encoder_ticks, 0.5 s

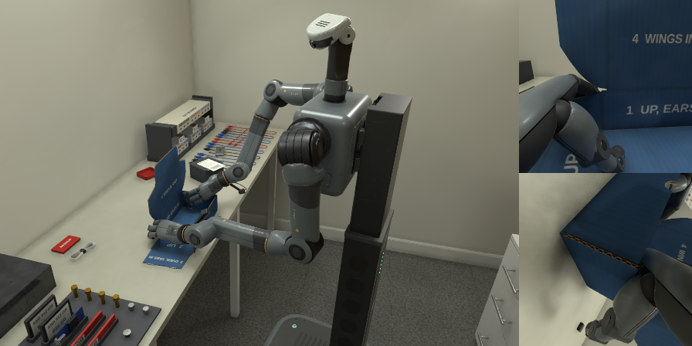R joints 81 37 -133 88 -38 -42 74, 600 -59 51, 88 -17 -45, 10 98 -18, 62, tips 17 8 123, 27 87 124, 6 85 124, -16 86 121. L joints -13 0 -11 95 -4 -13 44, 564 179 27, 55 -47 -69, -82 -45 -35, 59, tips 19 -10 120, 27 -86 125, 6 -86 124, -16 -86 121. Torso joints 707. Base. Camera -250 1109 865, 39 -81 -45, -90 -44 2
2973,2475,529,3051,1613,1569,2891,62,17,8,123,27,87,124,6,85,124,-16,86,121,1902,2044,1928,3129,2007,1900,2544,59,19,-10,120,27,-86,125,6,-86,124,-16,-86,121,707,0,0,2048

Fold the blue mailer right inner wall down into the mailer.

2971,2471,531,3040,1612,1578,2896,45,17,8,123,26,74,124,6,85,124,-16,86,121,1912,2034,1938,3084,1994,1925,2526,69,1,1,118,27,-84,125,6,-86,125,-16,-86,121,706,0,0,2048
